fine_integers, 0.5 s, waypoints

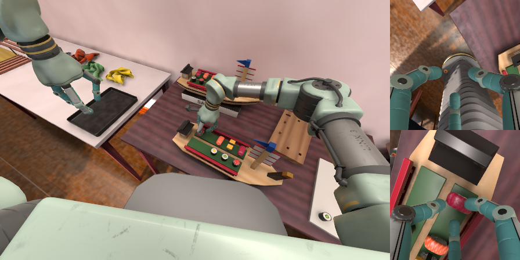R 504 32 114, -7 18 -98, 90 -42 -14, 34, tips 0 -25 147, 22 12 147, -22 11 147. L 372 386 358, 0 -1 -100, 92 -40 0, 46, tips 0 31 146, 27 -16 147, -27 -16 147. Base. Camera 99 13 663, 58 8 -81, 14 -99 0
50382,3157,11440,-24950,-15730,-628,3364,0,-2481,14667,2210,1206,14712,-2165,1139,14726,37180,38568,35796,26207,17234,-32,4594,0,3100,14641,2700,-1562,14697,-2651,-1555,14673,0,0,0

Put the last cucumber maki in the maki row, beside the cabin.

50353,-13673,14129,-28788,-8411,-359,3351,0,-2509,14664,2124,1189,14714,-2165,1239,14626,37172,38492,35828,26213,17240,-27,4615,0,3072,14677,2706,-1576,14694,-2656,-1567,14668,-5,-6,-1
